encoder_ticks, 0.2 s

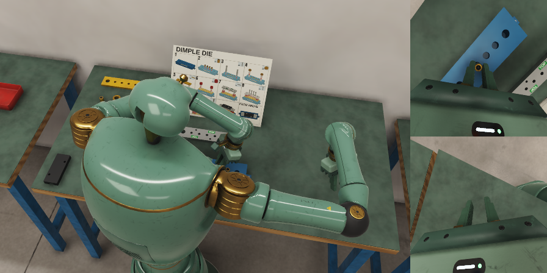R joints 71 77 -69 105 127 -138 23, 374 -493 194, -20 -28 -94, -82 57 0, 27. L joints 84 -11 -109 73 132 -105 74, 336 -67 67, -26 24 -94, 68 74 0, 17. Torso joints 391. Base. Camera -445 -415 1352, 54 28 -79, 47 -88 0
2860,2919,1268,3239,3495,479,2304,27,3006,1918,811,2874,3546,857,2892,17,391,0,0,2048

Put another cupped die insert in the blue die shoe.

2860,2918,1268,3239,3495,479,2304,27,3004,1921,812,2875,3540,860,2889,0,391,0,0,2048
